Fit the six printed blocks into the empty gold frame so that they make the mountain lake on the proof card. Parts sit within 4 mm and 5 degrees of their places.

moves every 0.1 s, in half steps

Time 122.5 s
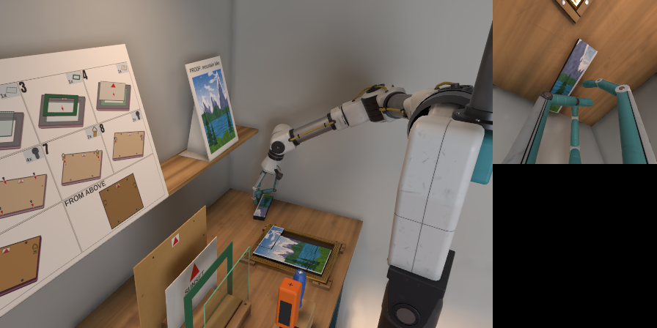C524 R520687576478597510406476524042t500534676i521512700m479512699e604571523

hold
hold
hold
R502478498499500494500t500468518i494496500m506496501e486490501
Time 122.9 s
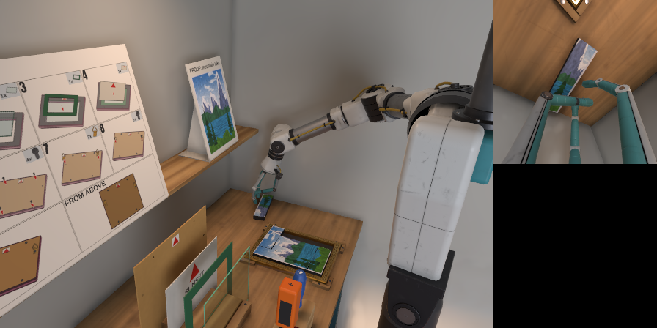C524 R520687576478597510406476524041t500533677i521512700m479512699e603571523

R502464498495500489500t500446523i499499500m501499500e476482501
R500460500491500477500i504503500m496502500
R500472498487500468500t500462507i512507500m488507500
R499486496484500467500t500475501i514509500m485509500
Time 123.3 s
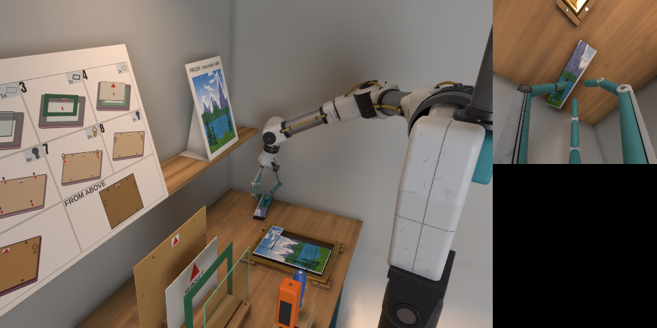C524 R521682576487599506404486525038t500478699i523514700m477513699e597568523

R499492496488500472500t500478500i514508500m486508500
R501496494492500481500t500488500
Rm495503500
Ri502501500
